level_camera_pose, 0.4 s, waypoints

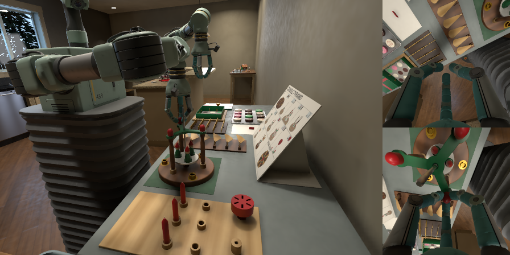R -50 213 712, 0 100 1, -83 0 56, 13, tips 0 -14 146, 13 8 146, -13 7 146. L 48 79 974, 0 100 0, -25 0 -97, 14, tips 0 15 147, 13 -8 147, -13 -8 147. Base. Camera 401, -1 33 94, 100 4 0
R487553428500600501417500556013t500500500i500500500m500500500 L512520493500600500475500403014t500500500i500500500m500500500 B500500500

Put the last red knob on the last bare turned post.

R487554428500600501417500556000t500509496i488494493m512494493 L512520494
